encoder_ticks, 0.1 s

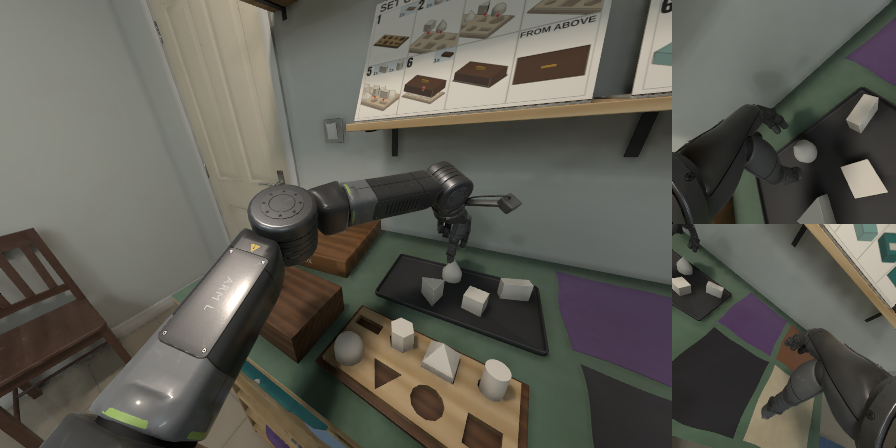R joints 140 65 -82 105 -86 101 -140, 441 -320 283, 0 0 -100, 100 0 0, 96, tips 15 -12 123, 21 106 124, 4 106 125, -13 107 122, -28 104 102. L joints 120 16 -110 58 91 -59 39, 716 99 98, 0 1 -100, -100 9 0, 66, tips 15 -6 125, 24 -87 125, 6 -87 125, -10 -40 66, -22 -39 60. Torso joints 176. Base. Head 34 17. Camera 163 51 429, 72 54 -43, 56 -82 -10
3645,2786,1118,3241,1073,3192,460,96,15,-12,123,21,106,124,4,106,125,-13,107,122,-28,104,102,3415,2233,801,2710,3081,1378,2496,66,15,-6,125,24,-87,125,6,-87,125,-10,-40,66,-22,-39,60,176,0,0,2048,2440,2244

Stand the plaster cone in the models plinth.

3647,2785,1119,3240,1074,3194,461,96,15,-12,123,21,106,124,4,106,125,-13,107,122,-28,104,102,3411,2222,807,2686,3082,1371,2488,66,15,-7,125,24,-88,125,6,-87,125,-10,-40,65,-21,-39,59,176,0,0,2048,2441,2244
